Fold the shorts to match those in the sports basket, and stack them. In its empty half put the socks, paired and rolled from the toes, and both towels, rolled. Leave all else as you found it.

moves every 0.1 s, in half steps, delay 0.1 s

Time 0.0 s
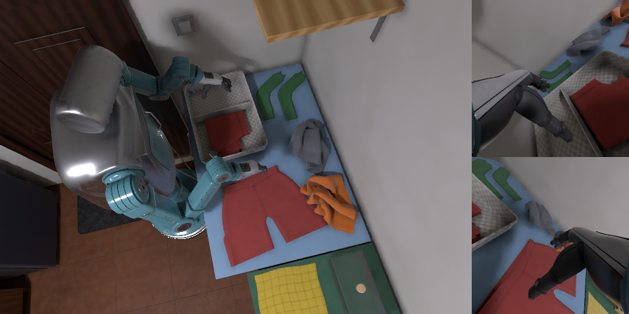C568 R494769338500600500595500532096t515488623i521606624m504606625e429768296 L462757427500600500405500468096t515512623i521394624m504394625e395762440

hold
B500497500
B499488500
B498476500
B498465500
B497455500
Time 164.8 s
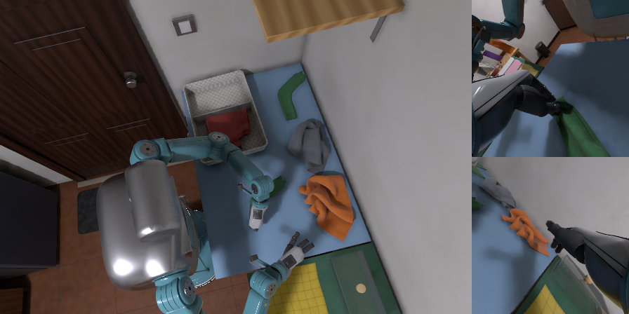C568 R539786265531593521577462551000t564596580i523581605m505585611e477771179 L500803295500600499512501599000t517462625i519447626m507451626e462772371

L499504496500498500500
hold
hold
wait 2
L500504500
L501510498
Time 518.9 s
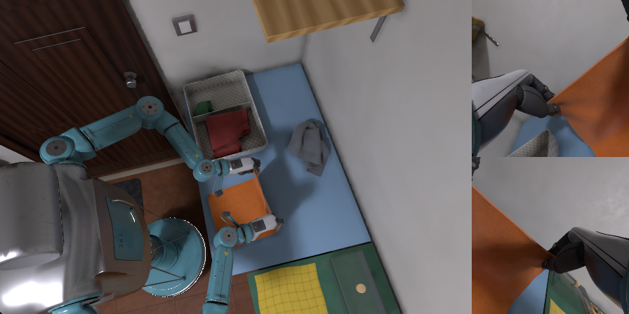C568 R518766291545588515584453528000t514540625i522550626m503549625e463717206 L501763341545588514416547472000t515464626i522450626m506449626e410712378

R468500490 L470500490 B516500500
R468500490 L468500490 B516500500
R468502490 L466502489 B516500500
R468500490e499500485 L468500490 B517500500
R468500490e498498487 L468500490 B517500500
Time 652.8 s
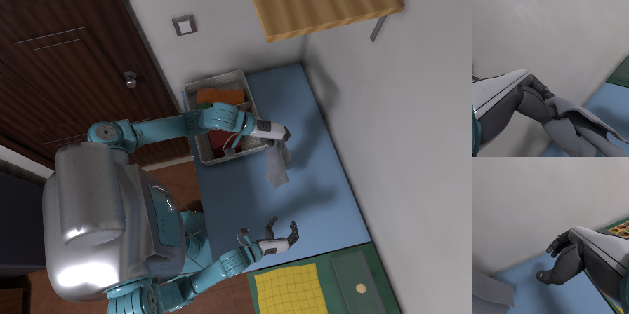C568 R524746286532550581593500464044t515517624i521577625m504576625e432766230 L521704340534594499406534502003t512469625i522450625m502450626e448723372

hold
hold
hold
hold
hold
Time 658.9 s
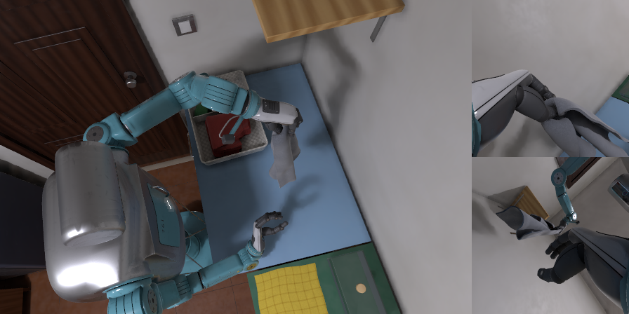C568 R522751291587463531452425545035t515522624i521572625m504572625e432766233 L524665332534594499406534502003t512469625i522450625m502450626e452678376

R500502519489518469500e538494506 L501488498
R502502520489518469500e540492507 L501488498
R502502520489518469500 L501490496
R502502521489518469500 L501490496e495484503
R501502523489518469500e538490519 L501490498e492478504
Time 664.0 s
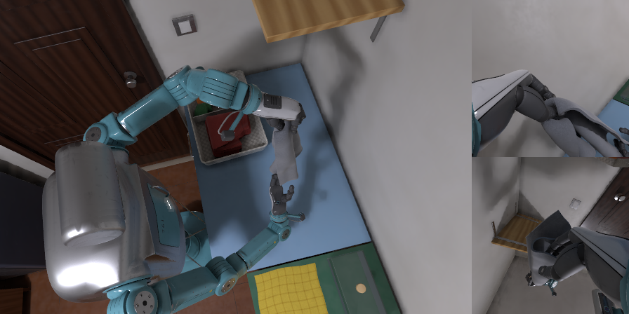C568 R528730317531406516454500589023t515528625i521566626m504566626e470749245 L525658331534594499406534502003t512469625i522450625m502450626e451670374

Rt500505500i500494500m500494500
Rt500505500i500494500m500494500
Rt500505500i500494500m500494500
Rt500505500i500494500m500494500
Rt500505500i500494500m500494500
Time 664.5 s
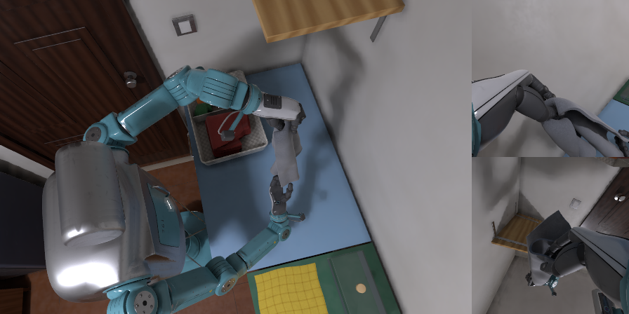C568 R528730317531406516454500589006t516536625i521557626m504557626e470749245 L525658331534594499406534502003t512469625i522450625m502450626e451670374

Rt499505499i500493499m500494499
Rt499507499i500492498m500493499
Rt500509498i499494498m500497499
Rt501519494i498488496m501494497
Rt502529488i498481492m501491494
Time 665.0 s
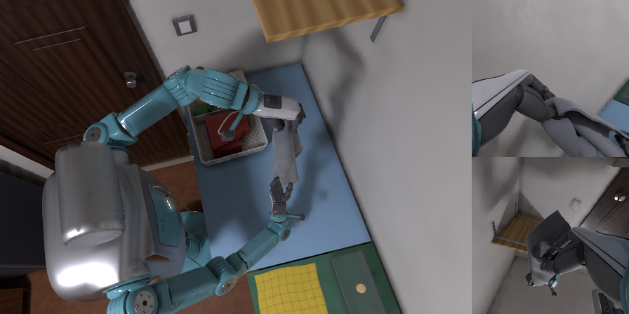C568 R528730317531406516454500589001t515536626i522554626m504551627e470749245 L525658331534594499406534502003t512469625i522450625m502450626e451670374

Rt503532486i498478490m501490494
hold
R499500502
hold
hold
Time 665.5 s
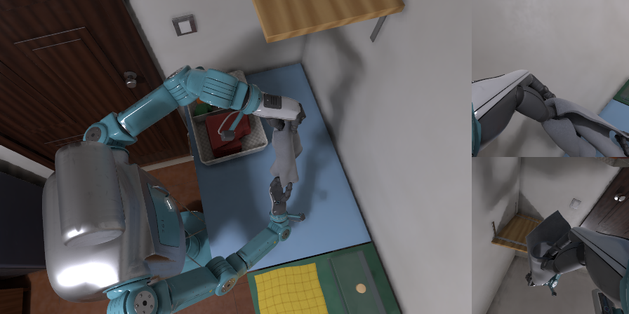C568 R528730317531406516454500589000t515537626i521553626m505550626e470749245 L525658331534594499406534502003t512469625i522450625m502450626e451670374

hold
hold
R499500502
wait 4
R502494494497500503500 L498500508
R502488486493498508500 L496500518501502498500
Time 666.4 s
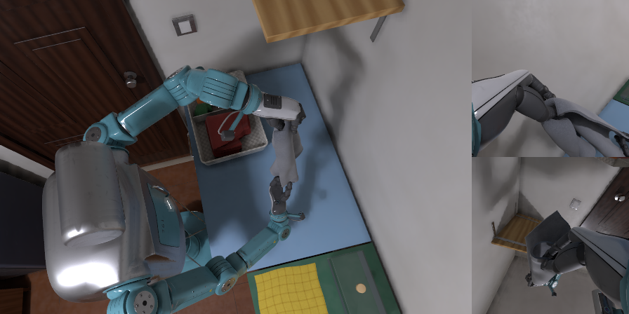C568 R528730317531406516454500589000t515537626i521553626m505550625e470749244 L525658331534594499406534502003t512469625i522450625m502450626e451670375

R500480479489498515500 L497502528501504496500
R502472475485498520500 L495506534499506496500
R500468473484498524500 L494510538499504496500
R500468473484498524500 L496514539499504496500
R502468475484498524500 L497514537502504494500
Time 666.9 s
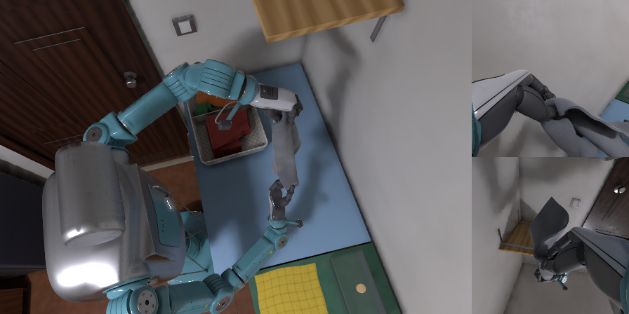C568 R529724312546415528452503588000t515537626i521553626m505550625e465755226 L524660339537593497407537505003t512469625i522450625m502450626e448675382

R500468479484496522500 L495516534501506496500
R500466481484496522500 L495518534499506496500
R501466484483498522500 L495522534499504496500
R500464487483496522500 L496522532499504496500
R499464489483494522500 L495522530501506498500
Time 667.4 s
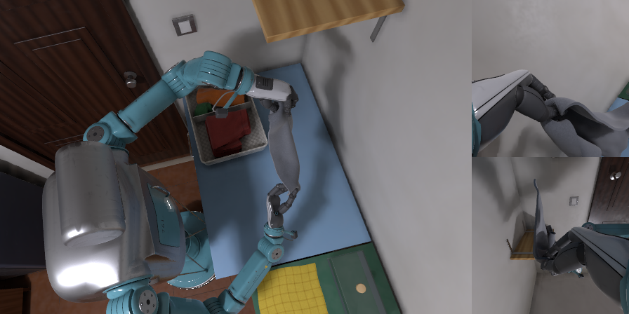C568 R530717308560430539449505586000t515537625i521553626m505550625e466752212 L523664347541591496409541509003t513468625i522450626m502450626e445681389

R501464492481494521500 L495526530501508498500
R501462492481494519500 L497530530500508500500
R500460494481494519500 L497536528500508500500
R500462494481492519500 L495540528500508500500i496520490
R500462494481492521500 L495544528500508500500
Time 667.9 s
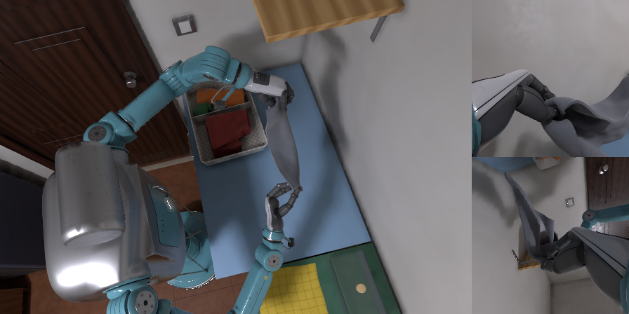C568 R530708306569450553444509582000t515538625i521553627m505550625e475738198 L521672355542591494411542515003t513468625i522450626m502450626e440689395

R500460494479494520500 L496548526500508500500t505469488
R500458494479494519500 L496552524500508500500
R502458494481492519500 L496554526500508500500
R501460496481492521500 L496558524500508500500e468534521
R501460496479494519500 L497558522500508500500
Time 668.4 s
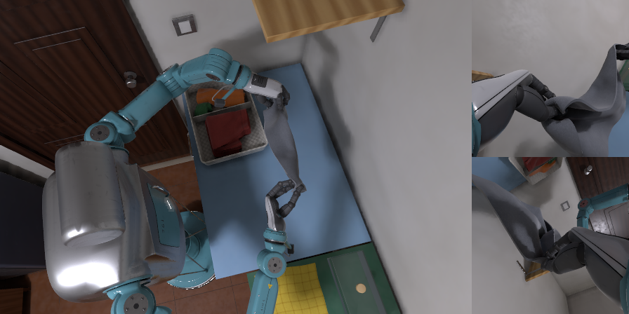C568 R530698305572473564437513577000t515538625i522554627m505550626e486711189 L520685362541591491412542522003t513468625i522449626m502450626e433699401

R501464498482494515500 L496550520500506500500
R501474498488496511500 L496536513498504499500
R503486499494498506500 L498520506
hold
R500498500
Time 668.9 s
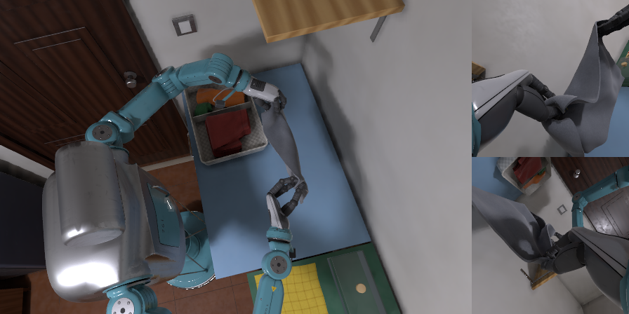C568 R531692304572490569433514573000t515538625i522553627m505550626e488688187 L519696366541590488413543526003t514468625i522449626m502450626e427705404

hold
hold
hold
hold
hold
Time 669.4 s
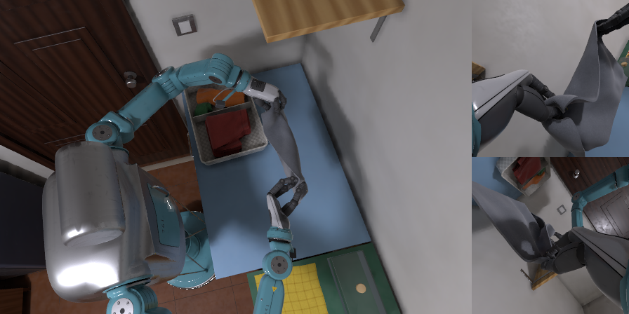C568 R531691304572491569432514572000t515538625i522553627m505550626e488687187 L519696366541591488413542525003t514468625i522449626m502450626e427705404

hold
hold
hold
hold
hold
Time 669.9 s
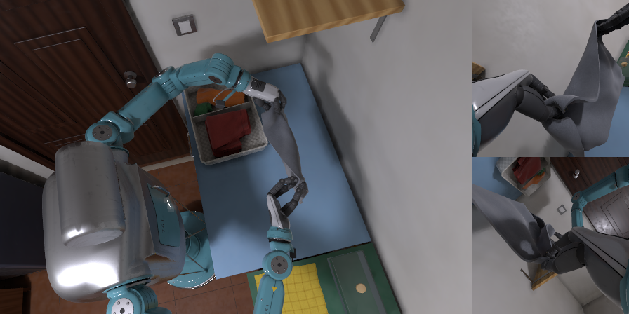C568 R531691304572491569432514572000t515538625i522553627m505550626e488687187 L519696366541591488413542525003t514468625i522449626m502450626e427705404

hold
hold
hold
hold
hold
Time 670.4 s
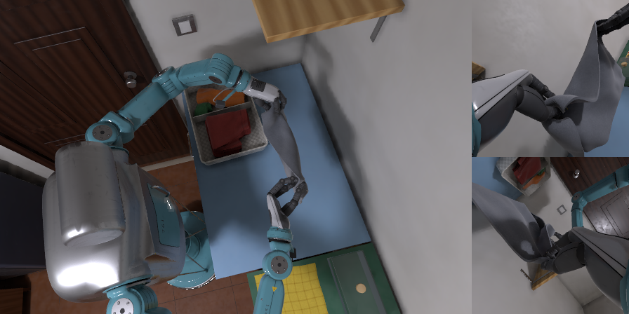C568 R531691304572491569432514572000t515538625i522553627m505550626e488687187 L519696366541591488413542525003t514468625i522449626m502450626e427705404

hold
hold
hold
hold
hold
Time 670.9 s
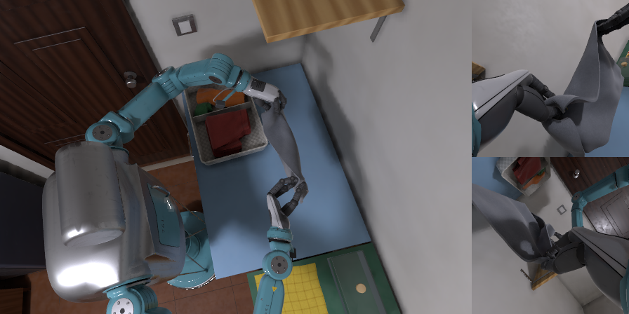C568 R531691305572491569432514572000t515538625i522553627m505550626e488687187 L519696366541591488413542525003t514468625i522449626m502450626e427705404

hold
hold
L502510492501500503500
L507522483
L510538474501502504500
L510548468501502504500
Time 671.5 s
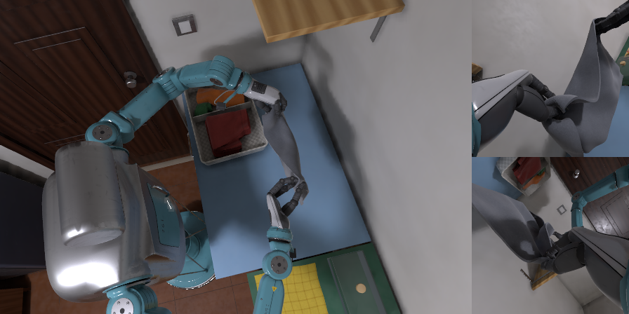C568 R531691304572491569432514572000t515538625i522553627m505550626e488687187 L520699364540591489413541526003t514468625i522449626m502450626e428707403

L512552464503500505500
L512552462503500505500
L512552462502500507500
L514552464500500506500
L511542472501500504500
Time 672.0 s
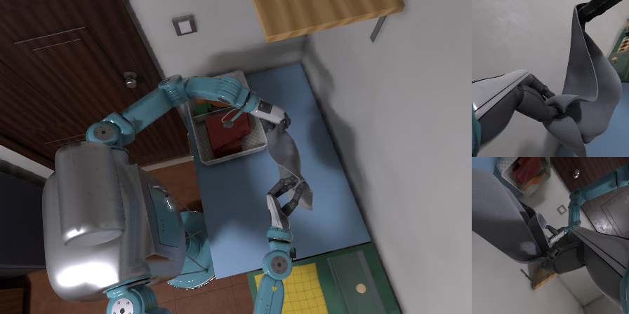C568 R531691304572491569432514572000t515538625i522553627m505550626e488687187 L523713354534593490410536527003t514468625i522449626m502450626e432712398

L507530479501500503500
L504516489
L501506496
hold
hold
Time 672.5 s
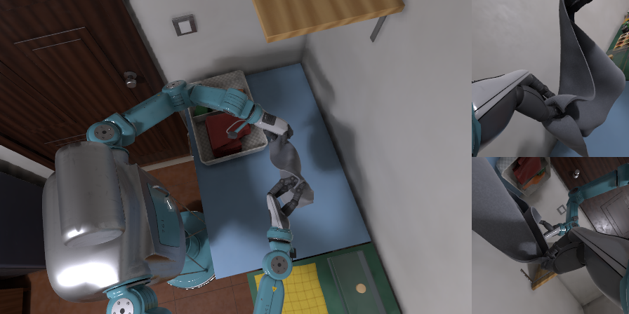C568 R531691304572491569432514572000t515538625i522553627m505550626e488687187 L525718350533594490410534527003t514468625i522449626m502450626e433714397

L500496500t504471489i497518491m503510494
L500494500t503486495i498503498m502498498
L500492500t502507500i500481502m501481500
L499492502t502518500i500472501m502472500
L500492500t502522500i500475498m502475499
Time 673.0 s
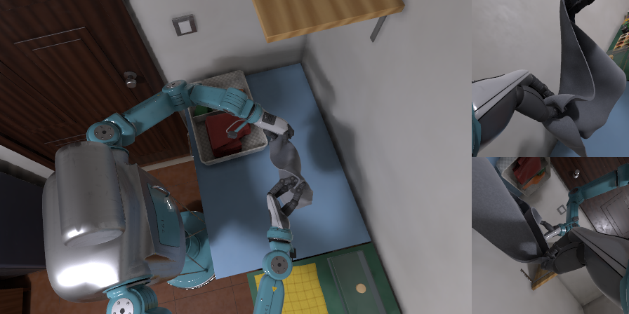C568 R531691304572491569432514572000t515538625i522553627m505550626e488687187 L525717350533594490410534527007t514467624i521444626m502445626e433714397

L500492500t500515500
L500492500t500505499i500495498m501495499
Rm500490495 L500494500i500499500
L500494500t500499500
L500494500
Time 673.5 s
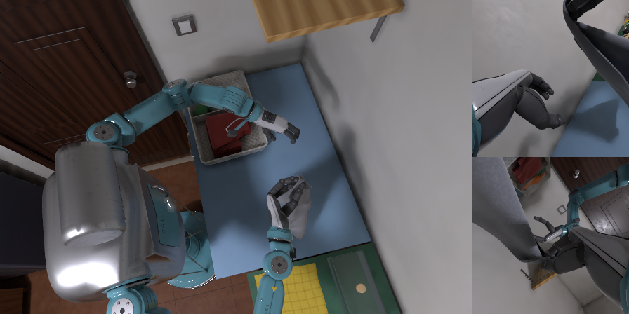C568 R531691304572491569432514572000t515538625i522553627m505550626e488687187 L525715351533594490410534527051t515486624i521420625m504420625e434713397

L500492500
L500494500
L500496500
hold
hold
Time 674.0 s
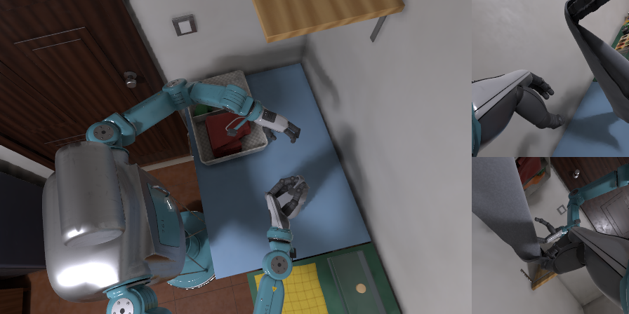C568 R531691304572491569432514572000t515538625i522553627m504550626e488687187 L525714351533594490410534527050t515485624i521420625m504420625e434712396

hold
L489498513499500497500
L476498530498500493500
L466500541495500490500
L462500540494498487500
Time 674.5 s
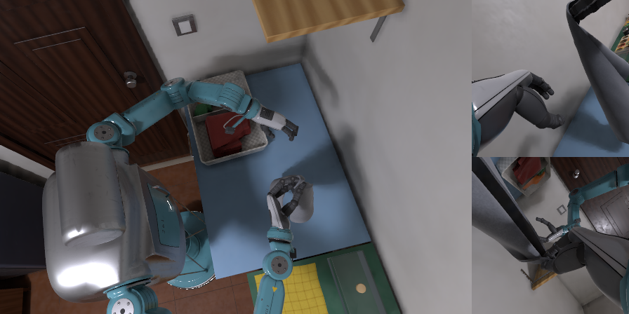C568 R531691304572491569432514572000t515538625i522553627m504550626e488687187 L523713353535593490411536527050t515485624i521420625m504420625e431713399

L467500525486490491500
L475502507477484495500
L480506496473480498500
L480508496473478500500e473522506
L480508496472478497500
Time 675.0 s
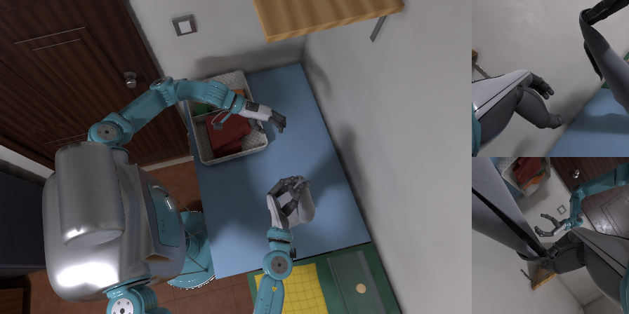C568 R531691304572491569432514572000t515538625i522553627m504550626e488687187 L515714358543588480412546511050t515485624i521420625m504420625e419719404

L480510496472480497500
L481514494473480498500
L483516494473480498500
L483518494471480499500
L481520494471478499500
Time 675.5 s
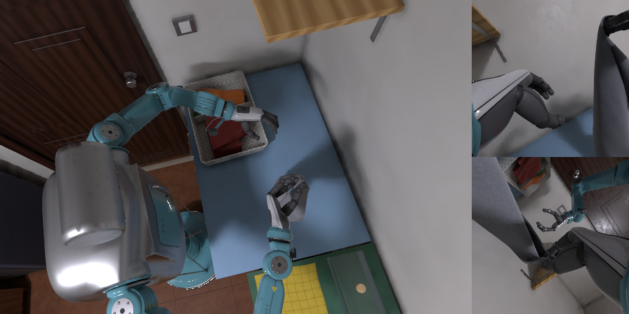C568 R531691304572491569432514572000t515538625i522553627m504550626e488687187 L510717356551579466414547480050t515485624i521420625m504420625e411728403

L482522492473478498500
L484524491473480498500
L484526491473480498500
L484528491473480498500
L485530489473480498500
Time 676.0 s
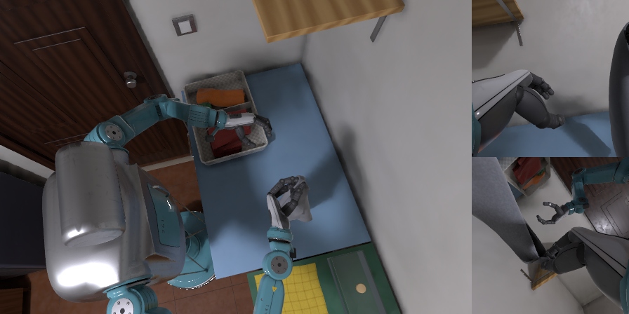C568 R531691304572491569432514572000t515538625i522553627m504550626e488687187 L506722353560568458421540453050t515485624i521420625m504420625e405740396

L487530487473478498500
L488534486472478497500
L488536486472480497500
L488538486473480498500e473544447
L490538484473478500500e474542443
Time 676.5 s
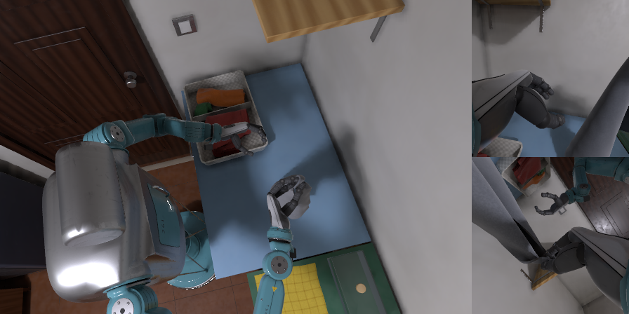C568 R531691304572491569432514572000t515538625i522553627m504550626e488687187 L503730350569556454432528432050t515485624i521420625m504420625e400751386

L491542482473478500500
L493544481473480498500
L494546479473480498500
L495546477473480498500
L496538480478482497500
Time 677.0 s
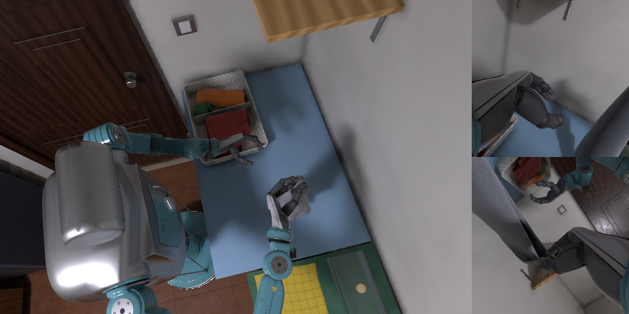C568 R531691304572491569432514572000t515538625i522553627m504550626e488687187 L501740346578544456447510416050t515485624i521420625m504420625e392762368

L498528487484488499500
L500516494492494499500
L501506498
hold
hold
